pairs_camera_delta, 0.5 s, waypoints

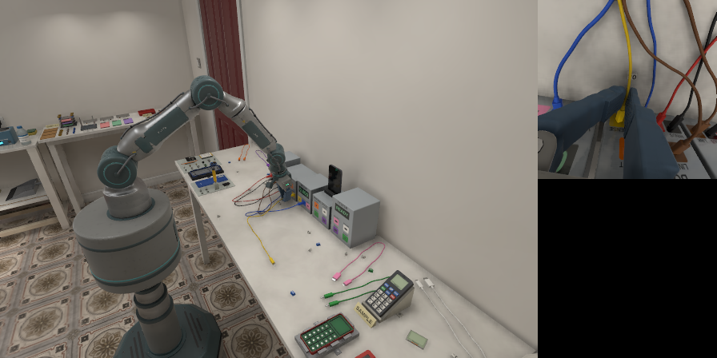R 76 89 1430, 19 76 62, -44 -50 75, 5. Base. Camera 776, -5 -88 -47

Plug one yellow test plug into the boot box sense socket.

position x=-11 y=-8 z=-11 rotation rx=+0.6 ry=+0.9 rz=-1.8 grip=+19 | base forward=+1 left=+0 turn_left=+0.0
